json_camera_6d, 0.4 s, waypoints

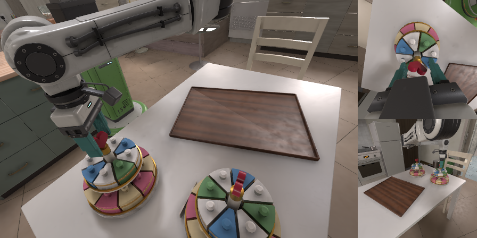R -193 54 401, 10 74 66, -3 -66 75, 58. Base. Camera 484, -10 -74 -66
{"arm": {"position": [-0.193, 0.054, 0.401], "rotation": [-0.995, 0.091, 0.041, -0.029, -0.661, 0.750], "gripper": 0.058}, "base": [0.000, 0.000, 0.000]}

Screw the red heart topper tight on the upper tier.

{"arm": {"position": [-0.192, 0.054, 0.400], "rotation": [-0.650, 0.554, -0.520, -0.753, -0.377, 0.540], "gripper": 0.018}, "base": [0.000, 0.000, 0.000]}
